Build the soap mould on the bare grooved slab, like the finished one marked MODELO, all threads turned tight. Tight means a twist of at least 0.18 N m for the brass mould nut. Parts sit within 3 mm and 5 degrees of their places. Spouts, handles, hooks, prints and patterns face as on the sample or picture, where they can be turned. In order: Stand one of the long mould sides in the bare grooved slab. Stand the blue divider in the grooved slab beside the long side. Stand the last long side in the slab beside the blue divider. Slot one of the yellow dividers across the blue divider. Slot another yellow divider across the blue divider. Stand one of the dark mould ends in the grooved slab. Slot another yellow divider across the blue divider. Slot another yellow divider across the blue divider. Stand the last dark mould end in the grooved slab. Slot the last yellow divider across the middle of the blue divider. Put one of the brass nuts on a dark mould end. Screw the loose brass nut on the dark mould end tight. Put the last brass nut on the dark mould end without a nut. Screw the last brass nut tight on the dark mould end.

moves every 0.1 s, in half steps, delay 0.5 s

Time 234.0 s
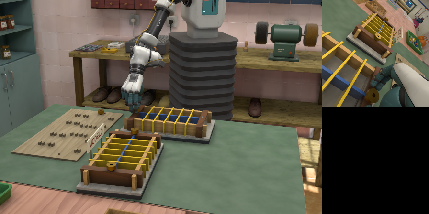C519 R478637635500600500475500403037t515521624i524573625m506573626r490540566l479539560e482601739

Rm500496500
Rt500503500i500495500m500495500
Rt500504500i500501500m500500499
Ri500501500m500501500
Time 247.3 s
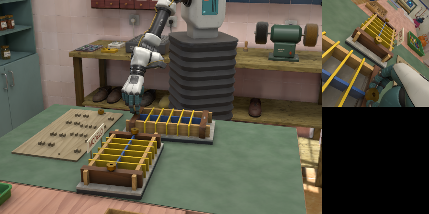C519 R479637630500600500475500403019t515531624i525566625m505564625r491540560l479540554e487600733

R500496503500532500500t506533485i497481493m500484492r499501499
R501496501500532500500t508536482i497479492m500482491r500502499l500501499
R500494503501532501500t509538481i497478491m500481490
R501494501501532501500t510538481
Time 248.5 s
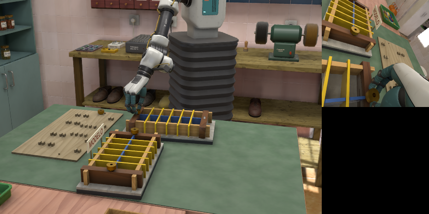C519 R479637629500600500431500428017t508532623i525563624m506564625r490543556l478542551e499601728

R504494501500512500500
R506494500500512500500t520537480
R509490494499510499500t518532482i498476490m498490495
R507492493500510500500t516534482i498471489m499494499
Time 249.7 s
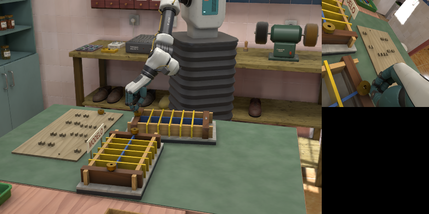C519 R478636630499600500410499456000t521553616i522559624m505543617r490543556l478542551e506599721

R506498500500530500500i500493500
R504498501500524500500t499507497i498492497m500498499r500500499l500500499
R504498501500514500500t501523488i496484492m499491494r500500497l500500498
Rt502531483i495480490m498487492l500500497
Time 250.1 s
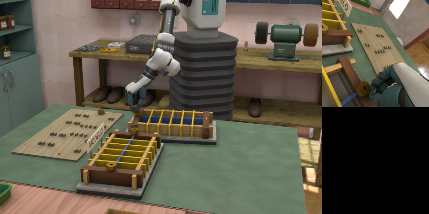C519 R478636630500600500406500466000t518547623i524559626m506547624r490540565l479539559e508597719

Rt504535477i494477488m498483489r500500497l501500497
R501496504500500500500t504530481i495478489m499487492
Rt503520486i498484492m499496497
Rt500495498i500501499m500514504r500500501l500500501
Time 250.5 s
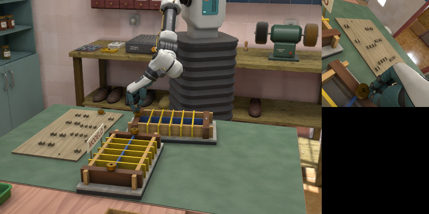C519 R479636630500600500401500486000t518546623i525555627m506547624r490540566l479539559e511593714

Rt498471504i501517502m501528506r500500502l500500503
Rt498466504i502518502m501532507r500501503
R501496501i501516501m500527506r500500502
Ri499508500m499513501r500500502l500500501
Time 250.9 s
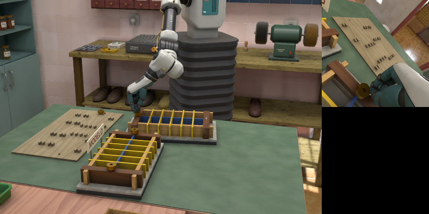C519 R479637630500600500401500489000t516553620i524555626m505539619r490540562l479539556e512593714

Ri499503499m500505500
Ri499500499m500502500
Rt500500501
Rt501501501
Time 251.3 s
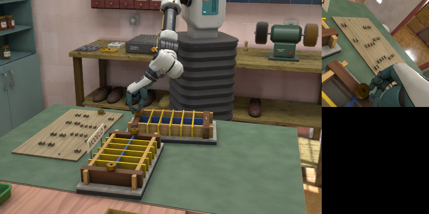C519 R479636630500600500401500489014t515535623i525567627m506561624r490540564l479539558e512593714

hold
Ri499499500m501499500
hold
hold
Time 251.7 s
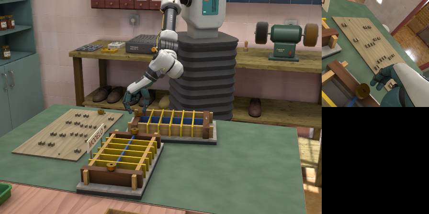C519 R479636630500600500401500489039t514519624i525573626m506574626r490540566l479539559e512593713

R501496501500494500500
R501496501500486500500
R501496499500476500500
R503496497499468501500
R503496497499464501500
R504496496500462500500
R503496494500462500500
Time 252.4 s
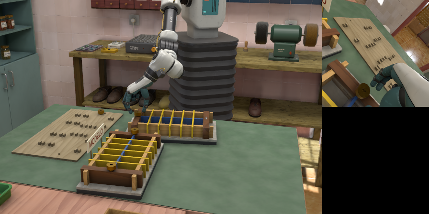C519 R479637629500600500401500486037t515520624i524573626m506573625r490540566l479539559e511593714

R501496496500462500500
R501496496499462499500
R504496496499462499500
R504496496500462500500
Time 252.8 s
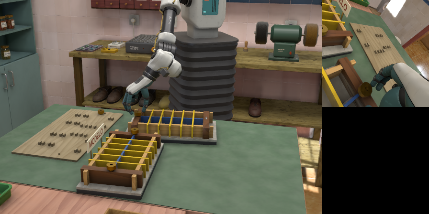C519 R479637628499600500407499464037t515520624i524573626m506573625r490540566l479539559e509596718

R504496496500462500500i500500499
R503496497500462500500
R503496497500462500500
R504496496499460499500
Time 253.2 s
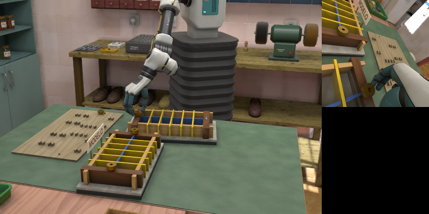C519 R479637627500600500420500439038t515520624i524573626m506573625r490540566l479539559e504599722

R501496496499462499500
R501496496500464500500
R501494496500466500500
R503496497500474500500
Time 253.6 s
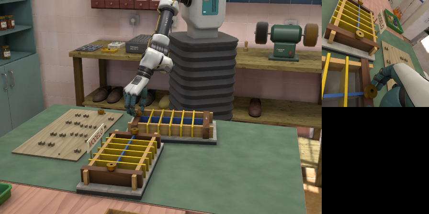C519 R480637626500600500440500420038t515520624i524574625m506573625r490540566l479539559e499600725

R503496500500482500500
hold
hold
hold
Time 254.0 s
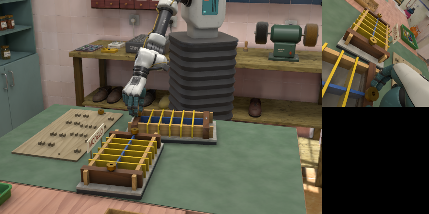C519 R480637624500600500464500407038t515520624i524573625m506573625r490540566l479539559e494599727

Rt500505500i500496501m500495500
hold
Ri500496500m500494500
Rt500504500i500494500m500494500
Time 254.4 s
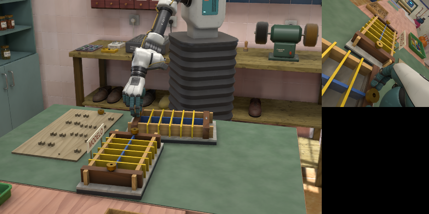C519 R480637624500600500475500403038t515520624i524573625m506573625r490540566l479539559e492598727

Rt500504500i500494500m500494500
Ri500495500m500499499
Rt500504500i500499499
Rt500505499i499496499m500495498
Rt501515496i499491497m499490497r500500497l500501498
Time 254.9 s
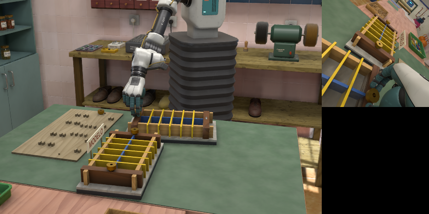C519 R480637624500600500475500403028t515525624i524569625m506567626r490540566l479539559e492598727

Rt502519494i498487497m499487496l501500497
Rt502519493
Rt502520493i498487496r500500497l501500498
Rt502522492m500489495l500500498
Rt503524491i498485495m500487495r500500497l500500498
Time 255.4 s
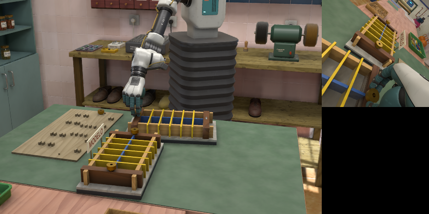C519 R480637624500600500475500403023t515528624i524566626m507566625r490540566l479539559e492598727

Rt503526491r500500497l500500498
R500496506l500501498
R500496511500504500500r499501497l500501498
R497496520500508500500
R496496530500512500500t502524491i497483495m500486494l500501498
R491496540500516500500
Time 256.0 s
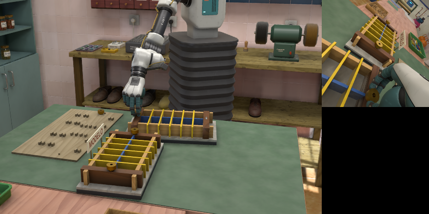C519 R480637624500600500475500403020t515529624i524565626m506564625r491540561l479539555e492598727

R488496548501520501500t502521491i497480493m499484493r500501499l500501499
R486496554501522501500
R487498552501522501500t501518493i496476492m499486494r500501499
R487498547503520500500t500514495i494475493m500501501r500501499
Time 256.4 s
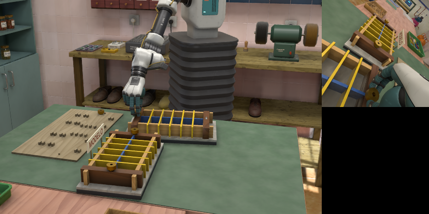C519 R480637624500600500472500404019t515531624i524567626m506565626r490541558l479540553e491599728

R490498541503518500500t503510497i493470491m500498500
R498496527501512501500t502511496i498487496m500495499r500501499
R500496514501508501500t502511496m500493498
R500498506t499488505i502506503m501506504r500500502l500500502
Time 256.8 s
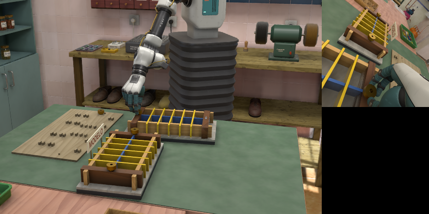C519 R479636631501600499460499408010t516538622i527573627m505554621r490541557l478541551e488602735

R500498503t499492505i501501502m501502504r500498510l501498508
Rt499494504m501500503l501498508
Rt500501502i500496501m500497501
Rt500491500i500509500m500511500l500500502
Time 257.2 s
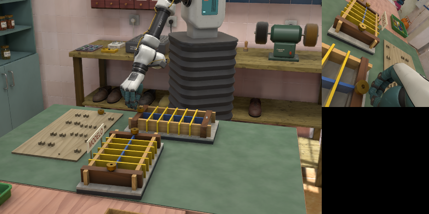C519 R476637640500600499449499414000t516546619i522553623m505551621r490542556l478541551e485603740

R501490501t500481500i500518500m500521500
R503484500t500482500i500516499
R503478500i500511500
R506478497
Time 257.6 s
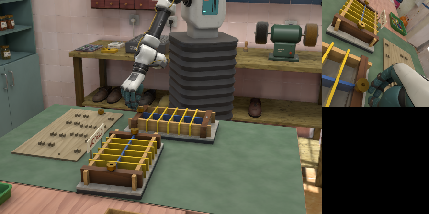C519 R476637640500600500448500415001t515538624i524556625m507554625r490541564l479539557e485603741

R511482492500496500500
R518486487500494500500
R521492485500494500500
R523498483500494500500
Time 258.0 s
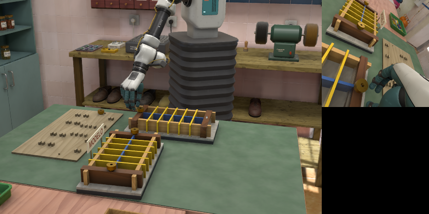C519 R476635640500600500448500415030t515525625i524569626m507570625r490541566l479539559e485603741

R521504485500494500500
R517506489500494500500
R510510496
R503514500
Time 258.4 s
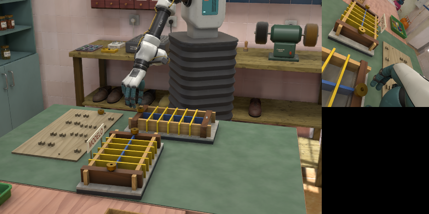C519 R478632638500600500450500414037t515521625i524573626m507573625r490541566l479539559e486603738

R500514503
R500512503
hold
hold
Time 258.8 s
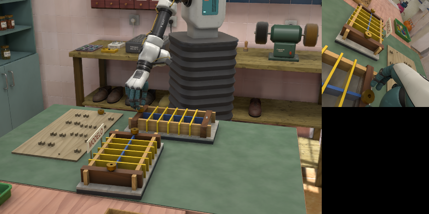C519 R482633635500600500453500412037t515521625i524573626m507573625r490541566l479539559e491603735

hold
Rt500507500i500494500m500495500
hold
Rt500507500i500494500m500495500
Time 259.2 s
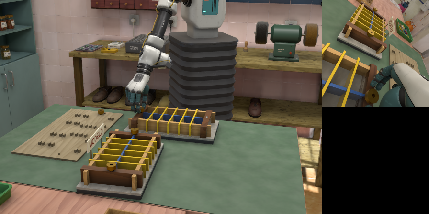C519 R482637634500600500454500411037t515521625i524573626m507573625r490541566l479539559e492604736

Rt500506500i500494500m500495500
Rt500500499i500494500m500495500
Ri500498500m500495500
Rt500500499m500494499
Rt501512498i499493498m499496498
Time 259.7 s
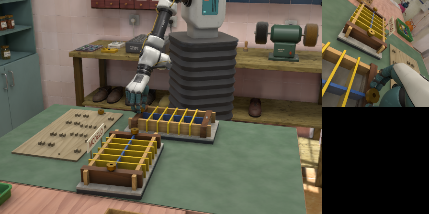C519 R482637634500600500454500411029t515525625i524569626m507570625r490541566l479539559e492604736

Rt502526493i498486496m499491496r500500497l500500498
Rt503529491i498485495m499490495l501500497
Ri497485495r500500497
Ri497484494m500489495r500500497l501501497
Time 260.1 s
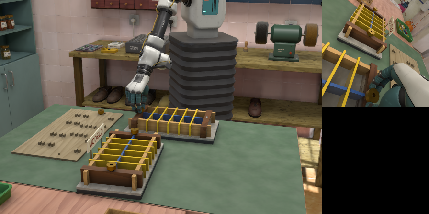C519 R482637634500600500454500411024t515526624i524565626m507565626r490541566l479539559e492604736

Rr500500497
Rl500500498
Ri498484495r500500497l500500498
hold
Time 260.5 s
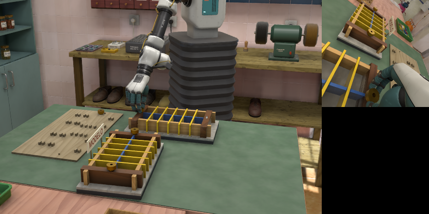C519 R482637635500600500454500411020t515529624i524564626m506563625r490541564l479539558e492604736

Rt503527490r500501497l500501498
R503498500t504531488i496482494m499488495l500501498
R504498499t505534485i496480492m499486493
Rt505536484i496479492m499485493r499501499
Rl500501499
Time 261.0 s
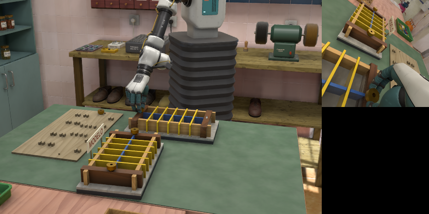C519 R482637635500600500454500411019t515529624i524564626m506563625r490541560l479540554e492604736

hold
Rr500501499
R503496500499508501500
R503496500499520501500
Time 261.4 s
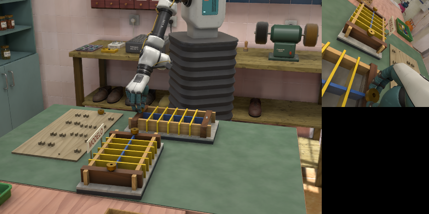C519 R482637635500600500454500411019t514529624i524564626m506563625r490541557l478541552e492604736

R503498500500528500500
R503496500500530500500
R503496500500530500500
R500496500500528500500t511536484
R500496500500520500500
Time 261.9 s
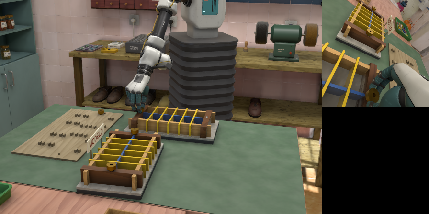C519 R482637635500600500450500413019t513529624i524564626m506563625r490543556l478542551e492604735

hold
Rt515536483m499483492
hold
Rt515533486i497483493m499485493
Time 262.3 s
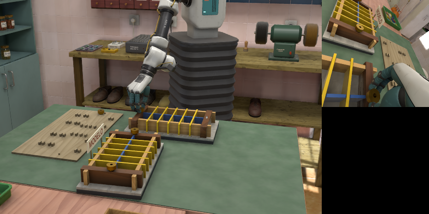C519 R482637634500600500433500425018t509530624i524562626m506564625r490543556l478542551e498604733

Rt507516496i498492497m500493497
Rt499500500i500501500m500501500
R501496501500502500500t499498500i499503500m500503500
Rt500496500i500505500m500505500
Rt503490500i500511500m500511500r500498502l500499501
Rt507491500i500510500m500508500r500498506l501498505
Rt506495500i499506500m500504500r500500505l500498503
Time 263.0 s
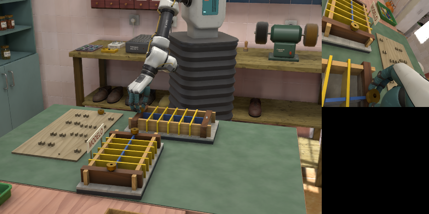C519 R482637634500600500429500429018t508529624i525561625m506564625r490543556l478542551e500604731

Rt504500500r500499503l501498506
Rt502502500r500500502
Rr500500502
Rr500500502l500500502
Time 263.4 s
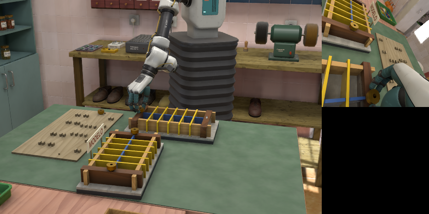C519 R482637634500600500429500430029t508524624i524567626m506569625r490542556l478542551e500604731

Rr500500502
Rr500500502l500500501
R500484503r500500502
R500468503
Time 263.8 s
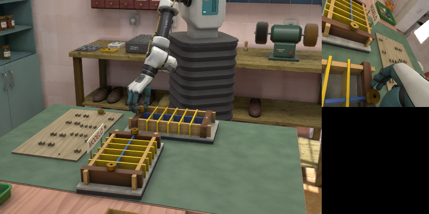C519 R482637634500600500429500430039t514520624i523573626m506573625r490541562l479539557e500604731

R489460511499506501500
R473464524500514500500
R453478538500524500500
R436492549500532500500
R426506556501536501500
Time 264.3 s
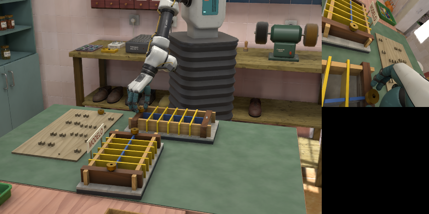C519 R482636634500600500429500430038t515520624i523573626m506573625r490541565l478539559e500604731

R425508557501536501500
R426510556500536500500
R428512555500536500500
R426516556500536500500
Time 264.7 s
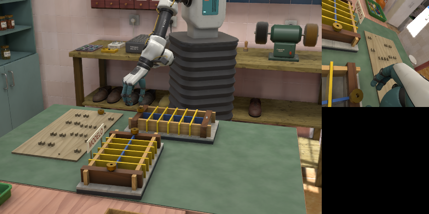C519 R475630640500600500420500439038t515520624i523573626m506573625r490541565l478539559e494603732

R426518556501536501500
R429520553501536501500
R433522549500534500500
R446520542500528500500
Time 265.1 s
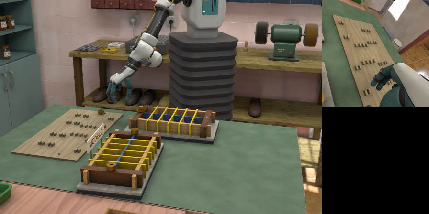C519 R459633651500600500407500462038t515520624i523573626m506573625r490541565l478539559e482601740

R462516529500518500500
R482508515501510501500
R494502506
hold
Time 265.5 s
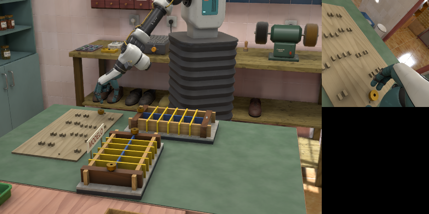C519 R444637663500600500401500487038t515520624i523573626m506573625r490541565l478539559e470596747

hold
R504512501
R504528501499500499500
R504536501
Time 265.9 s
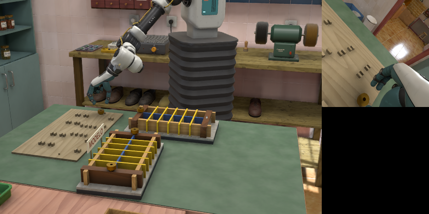C519 R436641668500600500400500500038t515520624i523573626m506573625r490541565l478539559e464593750

R503532500
R503524500
R503518500
R501510501
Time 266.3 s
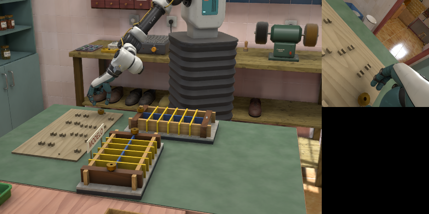C519 R437643668500600500400500499038t515520624i523573626m506573625r490541565l478539559e465593750

R500506500
hold
hold
hold
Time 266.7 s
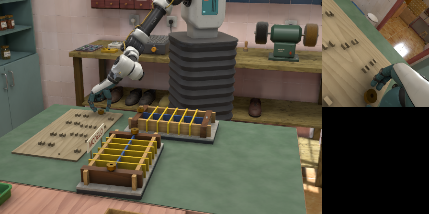C519 R437650668500600500400500500038t515520624i523573626m506573625r490541565l478539559e469597750

Rt500504500i500495500m500496500
hold
Rt500504500i500494500m500496500
Rt500503500i500494500m500496500
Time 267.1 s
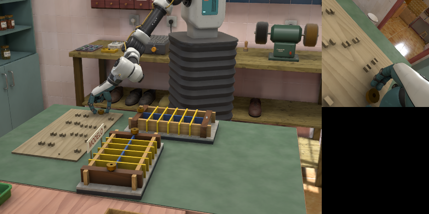C519 R437651668500600500400500500038t515520624i523573626m506573625r490541565l478539559e470597749

Rt500503500i500494500m500496500
Rt500500501i500494499m500496500
Rt500498500i500499499m500496500
Rm500496500
Rm500496500
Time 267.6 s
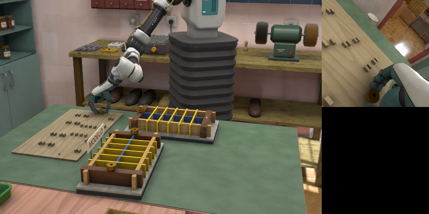C519 R437651668500600500400500500029t515524624i523568626m506569625r490541565l478539559e470597749

Ri500501500m500495500
Rt500502500m501500500
Rt501508499i500498500m500498499l501500499
Rt501513498i499495499m500497498r500500497l501500497
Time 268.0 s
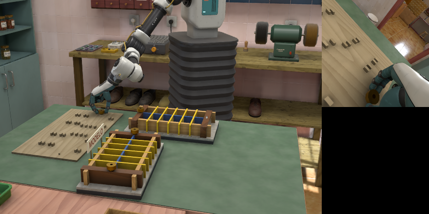C519 R437651668500600500400500500026t515524625i524564625m506564625r490541565l478539559e470597749

Rt500507499i500498500m500498499
Rt500507499i499496499m500497499r500500497
Rt500508499i499494499m500496499r500500497l500500498
Rt500509498m500495498l501501498
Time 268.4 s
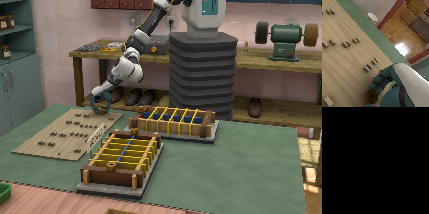C519 R437651668500600500400500500025t515523624i524565625m506561625r490541565l478539559e470597749

Ri500493499r500500497l501501498
Rr500500497l501501498
R504486501t501510498l500500498
R504468501
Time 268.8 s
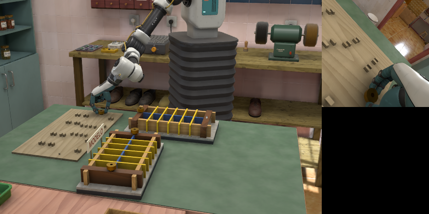C519 R437651668500600500400500500021t515527624i523565625m506561625r490541562l479539556e470597749

R513448496500492500500m499496499r500501498l500501498
R530434487500482500500
R550438479500470500500t502511497i498494498m499495499l500501499
R562450475500464500500t502513496i498493497m500495498r499501499l500501499
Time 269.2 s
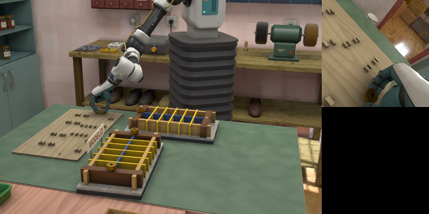C519 R437651668500600500400500500020t515527624i524563626m507560625r490541559l479540554e470597749

R568466472501460501500t502514496i498492497m500494498
R569474471500460500500r499501499
R568480469500460500500r500501499
R567484471500460500500m500495498
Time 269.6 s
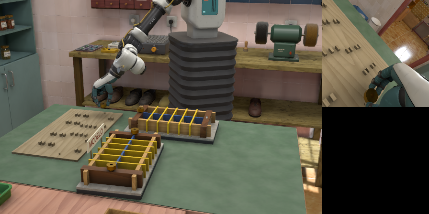C519 R441641666500600500400500491020t515527624i524563626m506560625r490541557l479541552e466595750

R568488472500460500500
R568488472499460499500
R568488472500460500500
R568488472499460501500
